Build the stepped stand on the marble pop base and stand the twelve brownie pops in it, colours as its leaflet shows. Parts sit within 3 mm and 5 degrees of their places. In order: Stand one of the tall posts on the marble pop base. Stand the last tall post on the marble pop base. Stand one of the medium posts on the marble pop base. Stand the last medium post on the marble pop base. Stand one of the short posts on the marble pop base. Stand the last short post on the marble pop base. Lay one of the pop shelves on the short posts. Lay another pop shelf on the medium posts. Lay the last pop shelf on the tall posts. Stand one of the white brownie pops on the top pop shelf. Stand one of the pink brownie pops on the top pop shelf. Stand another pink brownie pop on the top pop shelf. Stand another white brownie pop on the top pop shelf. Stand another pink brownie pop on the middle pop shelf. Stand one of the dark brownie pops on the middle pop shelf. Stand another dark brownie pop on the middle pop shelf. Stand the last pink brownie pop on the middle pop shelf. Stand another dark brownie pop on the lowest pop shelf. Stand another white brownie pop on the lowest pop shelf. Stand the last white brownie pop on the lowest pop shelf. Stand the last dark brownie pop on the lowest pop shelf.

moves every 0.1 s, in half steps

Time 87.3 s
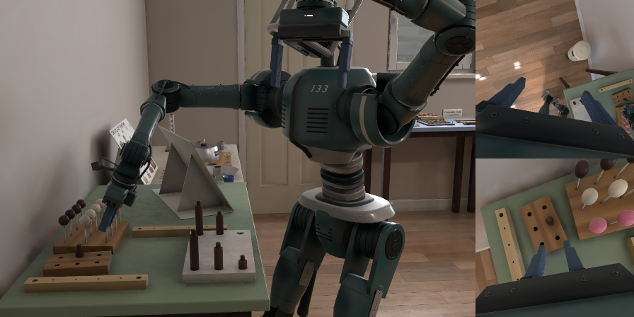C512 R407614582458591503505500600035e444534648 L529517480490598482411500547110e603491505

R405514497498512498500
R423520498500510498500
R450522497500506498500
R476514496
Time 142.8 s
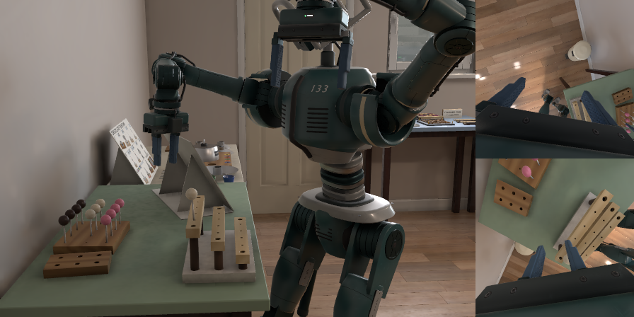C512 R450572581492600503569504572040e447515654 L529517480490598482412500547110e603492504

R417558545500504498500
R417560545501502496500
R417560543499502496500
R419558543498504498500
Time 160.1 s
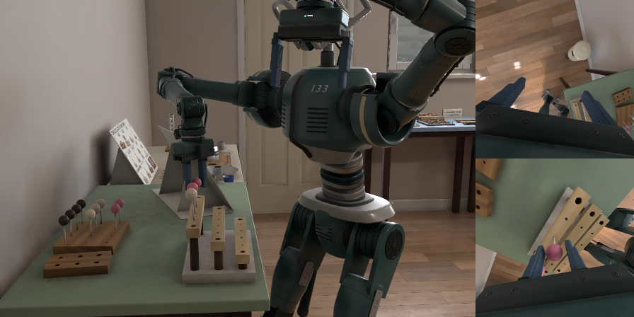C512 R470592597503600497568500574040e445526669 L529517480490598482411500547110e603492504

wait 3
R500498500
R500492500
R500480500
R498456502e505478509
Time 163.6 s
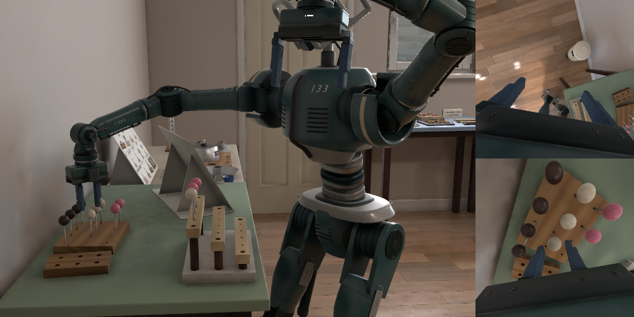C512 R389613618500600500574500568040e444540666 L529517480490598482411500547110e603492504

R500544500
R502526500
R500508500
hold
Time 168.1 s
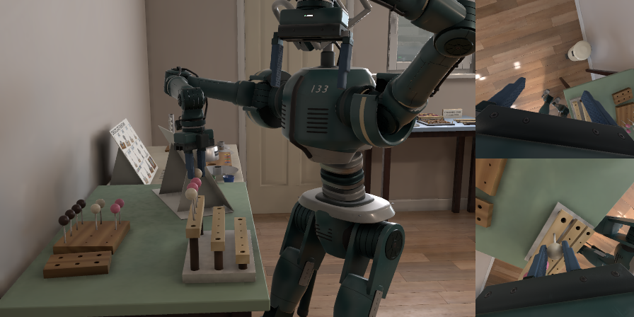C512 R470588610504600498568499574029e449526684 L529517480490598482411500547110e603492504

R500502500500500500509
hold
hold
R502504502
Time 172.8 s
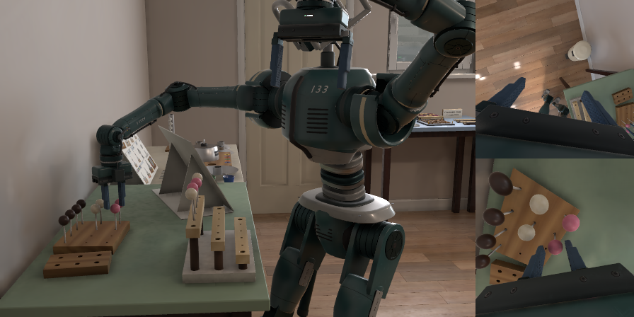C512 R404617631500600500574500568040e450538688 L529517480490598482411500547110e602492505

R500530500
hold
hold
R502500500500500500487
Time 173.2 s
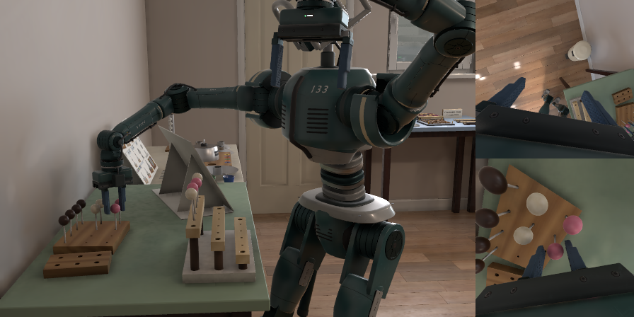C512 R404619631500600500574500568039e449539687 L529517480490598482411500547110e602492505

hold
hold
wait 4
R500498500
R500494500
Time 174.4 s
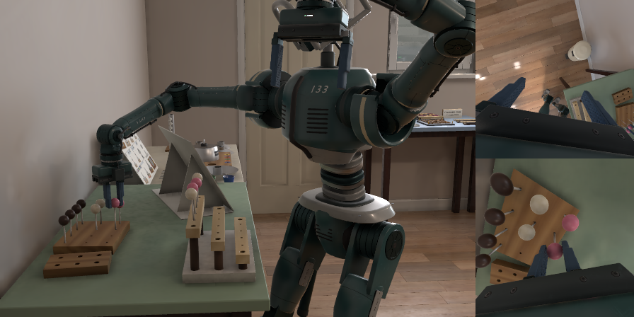C512 R404615631500600500574500568028e450538688 L529517480490598482411500547110e602492505

R520448485e503480507
R539442469500498498500e502474502
R557436454
R568436445500498498500
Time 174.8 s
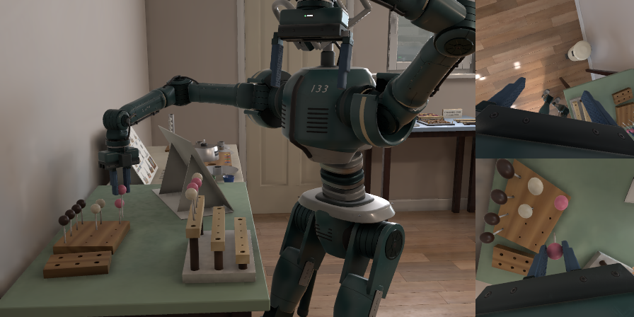C512 R414601624500600500573500568028e450533689 L529517480490598482412500547110e603492504

R575436442498498500500
R575438440498498500500
R577438440498498498500
R578438438498498498500
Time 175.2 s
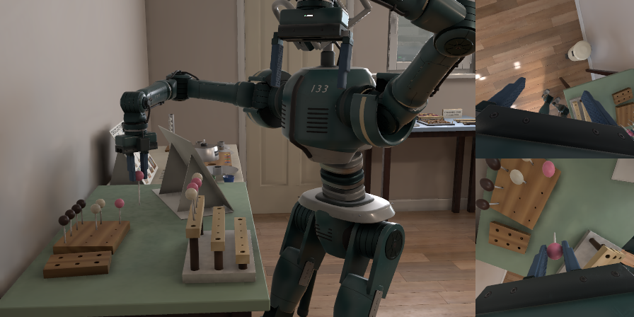C512 R430588613501600499572500570028e450529687 L529517480490598482411500547110e603492504

R580440439498496498500e491468464
R578438438e490464456
R580438439498498498500e491466450
R580438439498498498500e494462447
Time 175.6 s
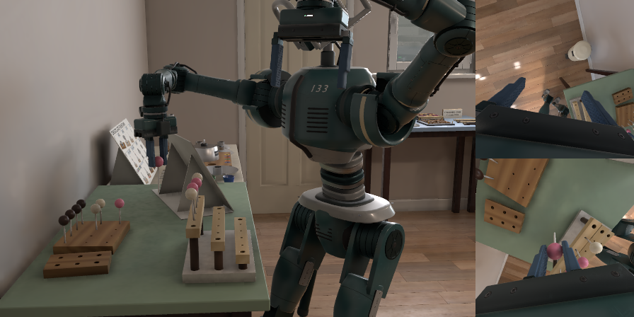C512 R446576600501600498571500571028e448523678 L529517480490598482411500547110e603492504

R580438439
R580438439498498498500
R581444439498496498500
R582448437498496498500
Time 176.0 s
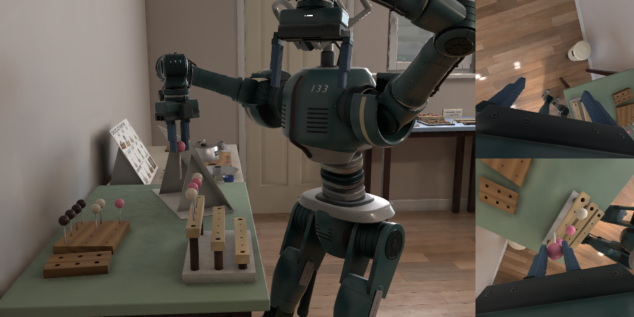C512 R463563588502600498569500572028e447514665 L529517480490598482411500547110e603492504

R584462435
R584484437498498498500e513468423
R579516441
R568546447498498498500
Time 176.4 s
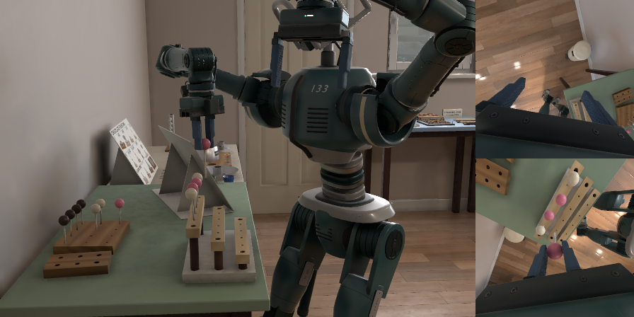C512 R480563575502600498568500573028e450508649 L529517480490598482411500547110e603492504

R550574461
R532588474
R520594487
R513594492498498500500
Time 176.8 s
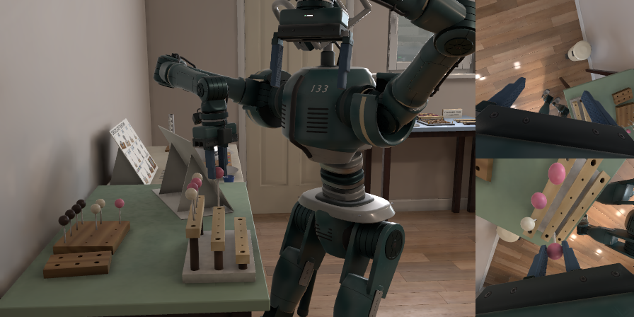C512 R486581571503600497568500573028e449515639 L529517480490598482412500547110e603492504

R507582495
R502562498e497524490
R500534500500500500500
hold
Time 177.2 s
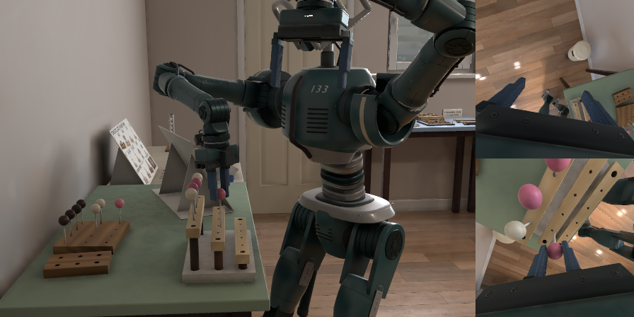C512 R487592570503600497567500574028e448521636 L529517480490598482411500547110e603492504

hold
hold
R492506497500500500496
R489512494500500500509
R490518497
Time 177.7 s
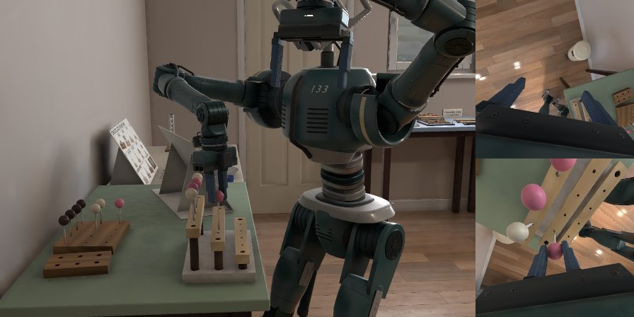C512 R486593570504600497567500574028e448522636 L529517480490598482411500547110e603492504

R496518501
R500516502
R500512500500500500509
hold
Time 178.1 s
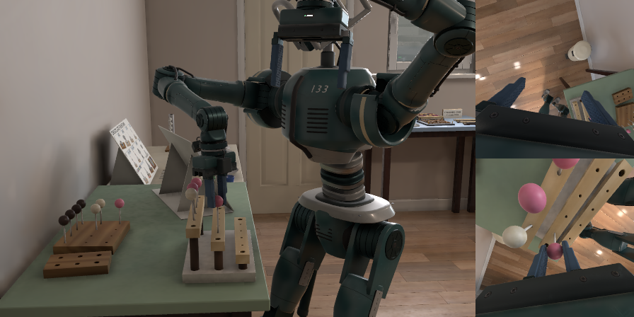C512 R485596570504600497567500574029e448523636 L529517480490598482412500547110e603492504

hold
R500500500500500500509
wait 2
R502504502500500502500
R504510503
R504514503
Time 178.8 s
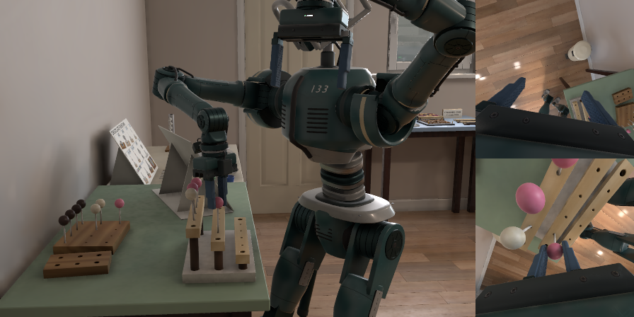C512 R486597570503600497567500574029e448524635 L529517480490598482411500547110e603492504

R504514501500500500509
R502514500
R502512500500500500509
R500508500
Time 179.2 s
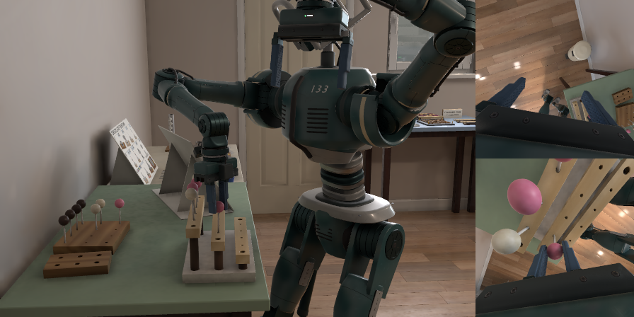C512 R486600570503600497567501574029e448525635 L529517480490598482411500547110e603492504

R500506502500500500509
hold
R500504500500500500511
hold
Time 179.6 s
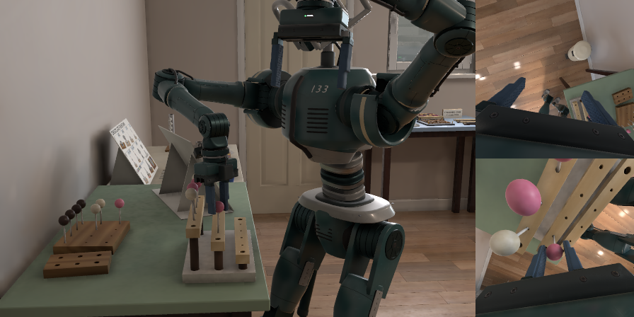C512 R486601570503600497567501574038e448525635 L529517480490598482412500547110e603492504

R500500500
hold
hold
hold
R500498500
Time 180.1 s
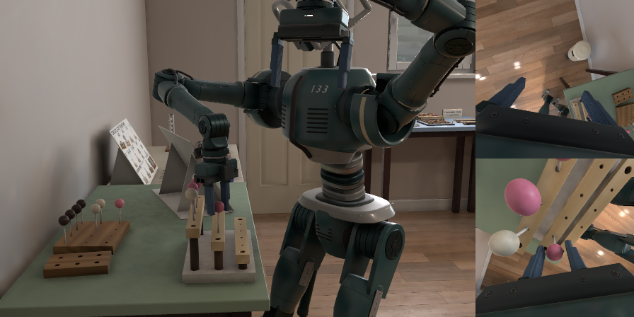C512 R486601570502600497567501574040e448525635 L529517480490598482411500547110e603492504

R500492500
R500480500
R498454500
R492430501502498500500
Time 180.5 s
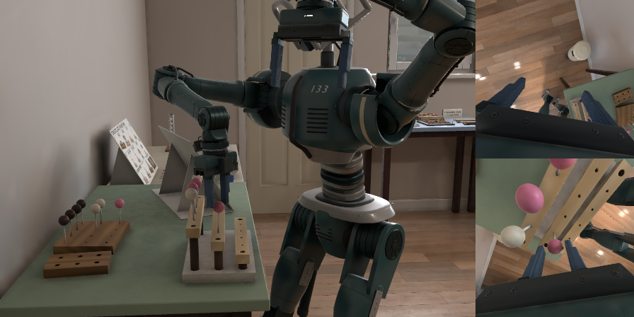C512 R486596570502600497567501574040e448523636 L529517480490598482411500547110e603492504

R480412501502496502500
R465408503502494502500
R439418503504492503500
R416442506505488505500e500476528
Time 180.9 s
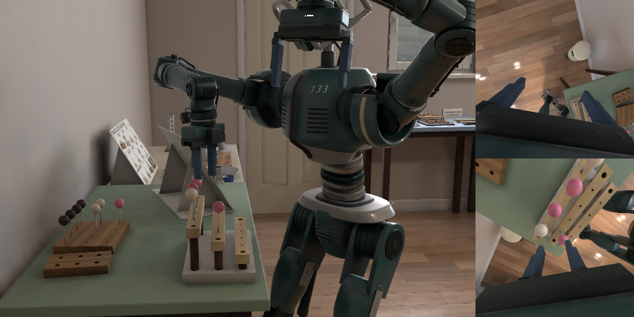C512 R476576571501600499563501577040e449516641 L529517480490598482412500547110e603492504

R402474506505486505500
R394500507505486507500
R390522508505484507500
R389532510505484509500
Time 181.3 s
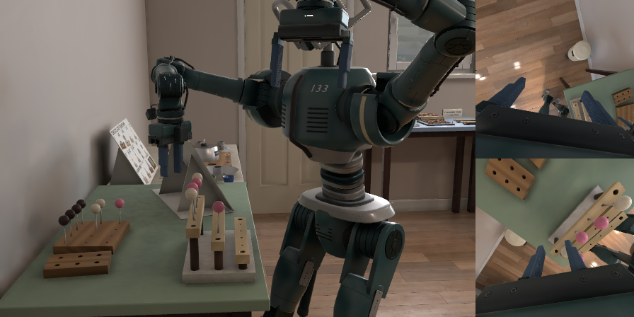C512 R457576571497600501556500583040e447517645 L529517480490598482412500547110e603491504

R391538515505484509500
R394536517505484509500
R396538521505484509500
R397538528505484509500
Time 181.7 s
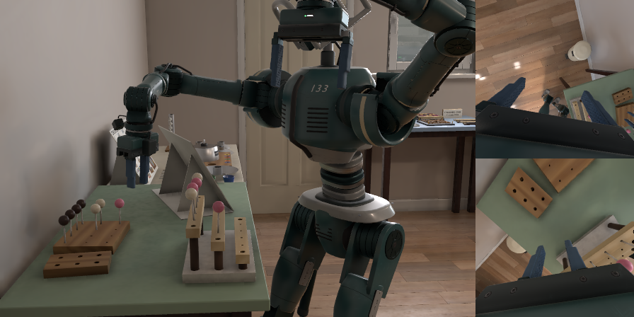C512 R435583575491600504546500589040e446522647 L529517480490598482412500547110e603491504

R396538534505484509500
R400536536503484508500
R403536541503484508500e496518514
R404538547503484508500e496516514
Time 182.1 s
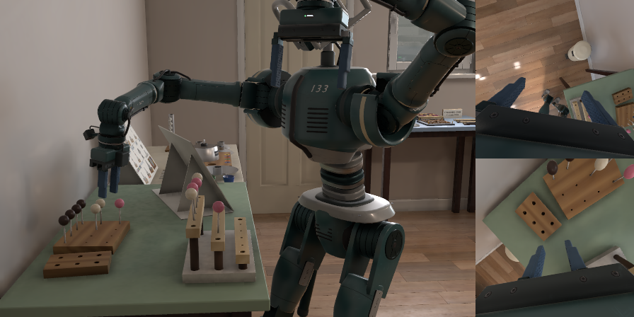C512 R411592583485599506533500594040e445527650 L529517480490598482411500547110e603492504

R406536551503484508500
R407536555503484508500
R409538556503484508500
R411536554501486510500
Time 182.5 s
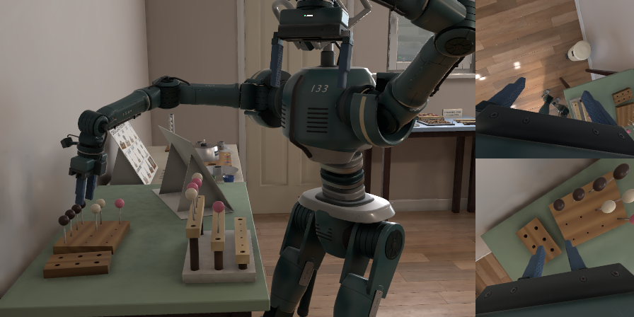C512 R391600594479598505522500597040e444532653 L529517480490598482412500547110e603492504

R415536555501486508500
R422538551501486508500
R438536540501488506500
R460532525501492506500
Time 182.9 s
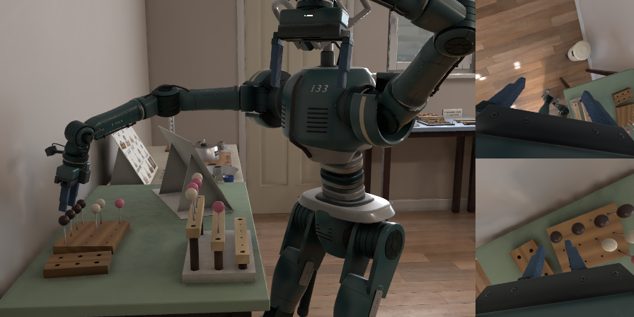C512 R378606603474597504514500599040e444538653 L529517480490598482412500547110e603492504

R478518511
R493508503
hold
hold
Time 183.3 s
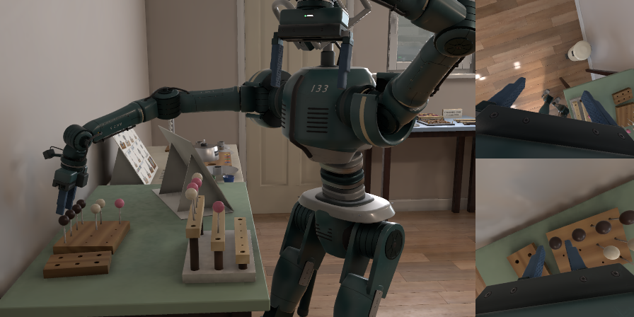C512 R375609604473596503513500599040e444540652 L529517480490598482411500547110e603492504

R492516503
R483536504
R488550502
R496548499
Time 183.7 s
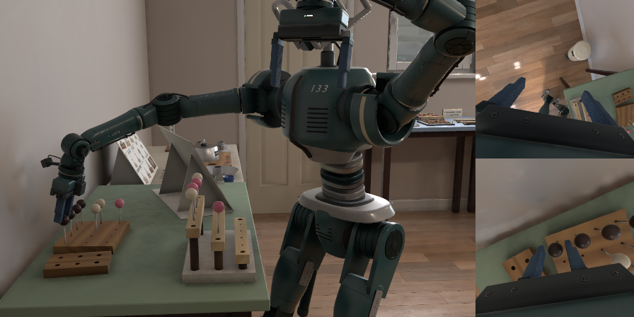C512 R372616604473596503513500599040e444544649 L528517480490598482411500547110e603492504

R500530500
R500512500500500500500
hold
R500500500500500500487
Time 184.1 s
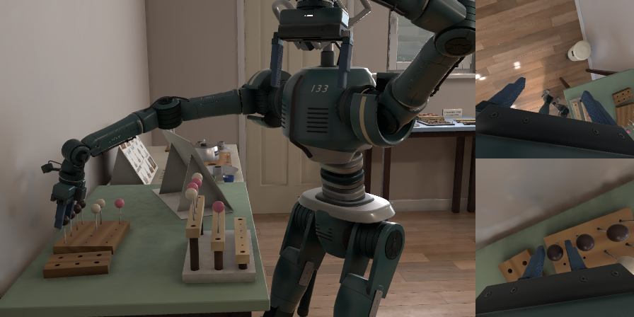C512 R373619604473596503513500599040e445546647 L529517480490598482412500547110e603492504

R500500500
hold
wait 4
R500498500
R500494500
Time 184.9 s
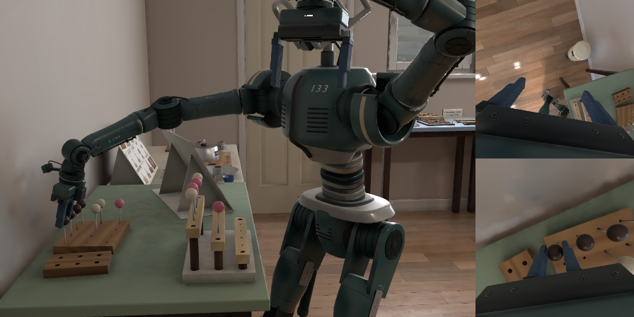C512 R373619604473596503513500599029e445546647 L529517480490598482412500547110e603492504

R500486500
R500476500
R500466500
R500458498
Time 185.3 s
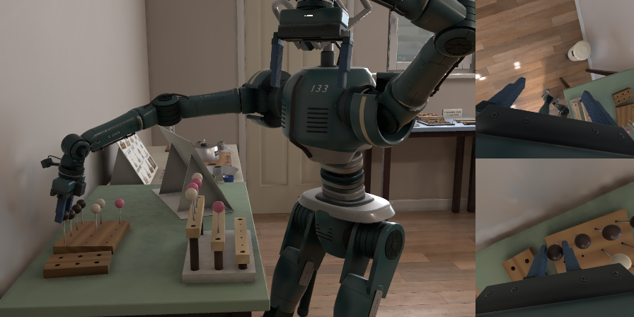C512 R373615604472596503513500599029e444544649 L529517480490598482411500547110e603492504

R507440497
R515426496500502500500
R529414494500506500500
R548412489500508498500
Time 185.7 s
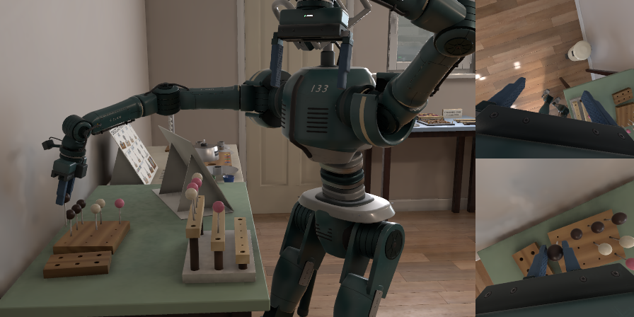C512 R376600604472596504514500599029e444535654 L529517480490598482411500547110e603492504

R565416485498510498500e505440539
R575424484498512500500e505448537
R583432484500514500500e509456536
R589440483500514498500
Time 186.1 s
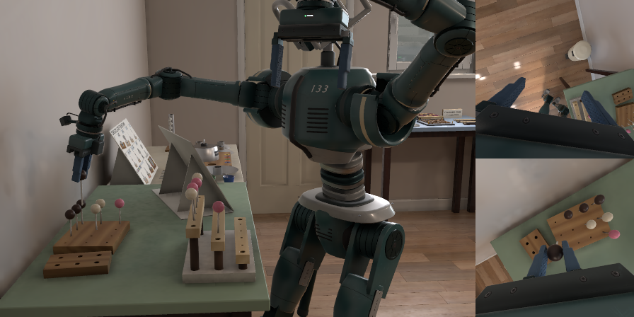C512 R391584601473596505523501597029e445524662 L529517480490598482411500547110e603492504

R594446481498516498500
R598450480498516498500
R600454478498516498500
R604456479498516498500
